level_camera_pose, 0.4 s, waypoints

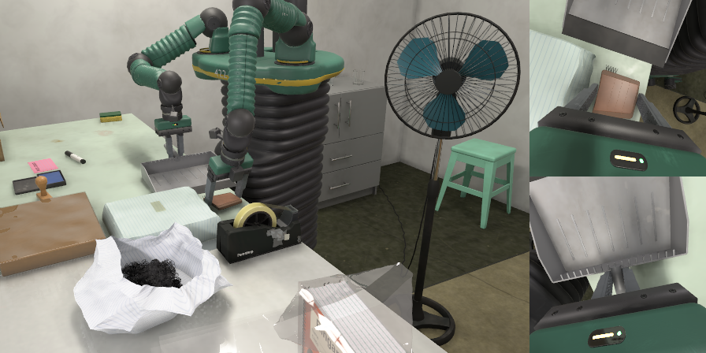R -303 538 1461, -1 100 2, -89 0 -46, 22. L -121 551 1191, -22 92 33, 84 1 54, 85. Base. Camera 572, 0 38 92, 100 1 0
R424634615499600502411500454022 L470638548478592533584501554085 B500500500

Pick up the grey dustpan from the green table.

R424634615499600503411500453000 L463637558479592533586501551075
